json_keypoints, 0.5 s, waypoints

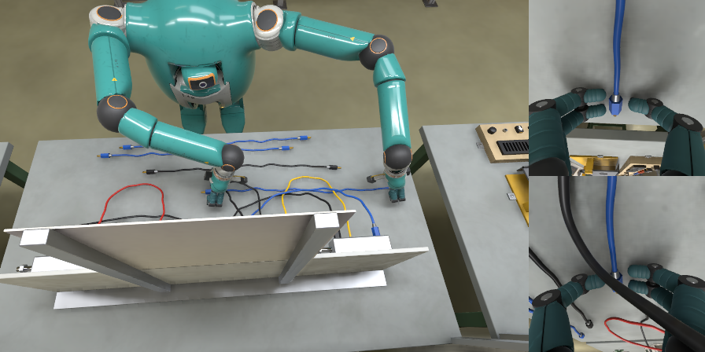R 475 26 3, 1 -33 -94, 100 2 1, 27, tips 0 -23 129, 12 21 129, -12 22 131. L 491 634 4, 0 34 -94, -100 0 -1, 27, tips 0 23 129, 12 -21 130, -12 -21 130. Base. Camera 871 143 931, -43 6 -90, 7 100 3
{"right": {"points": [473.7, 65.3, 116.3, 452.0, 25.5, 2.7, 498.9, 26.4, 3.2], "thumb": [0.0, -22.5, 129.1], "index": [11.5, 21.1, 129.2], "middle": [-11.5, 21.8, 130.6]}, "left": {"points": [490.4, 593.7, 116.5, 467.5, 634.4, 3.5, 514.5, 634.5, 3.8], "thumb": [0.0, 23.1, 129.2], "index": [11.5, -21.1, 129.5], "middle": [-11.5, -21.1, 130.3]}, "base": [0.0, 0.0, 0.000]}

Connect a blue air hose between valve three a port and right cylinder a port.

{"right": {"points": [473.1, 65.9, 114.3, 450.8, 25.9, 0.9, 498.0, 26.9, 1.1], "thumb": [0.0, -23.1, 129.1], "index": [11.5, 22.0, 131.7], "middle": [-11.5, 21.9, 130.5]}, "left": {"points": [490.4, 593.7, 114.7, 471.8, 634.4, 1.8, 509.3, 634.4, 1.9], "thumb": [0.0, 18.1, 129.1], "index": [11.5, -17.5, 130.4], "middle": [-11.5, -16.6, 130.3]}, "base": [0.1, -0.1, 0.000]}
